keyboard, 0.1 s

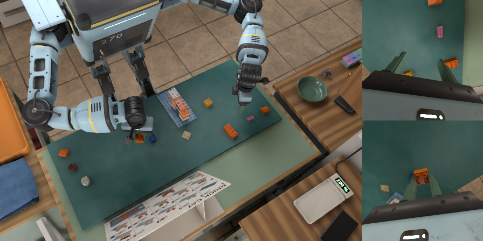R -114 1106 515, 0 100 2, -100 0 4, 30. L 301 1124 691, 1 100 1, 1 1 -100, 81. Base. Camera 2019, 4 88 47, 100 -4 0

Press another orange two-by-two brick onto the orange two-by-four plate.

R> d22 r3 w14 q4 x12
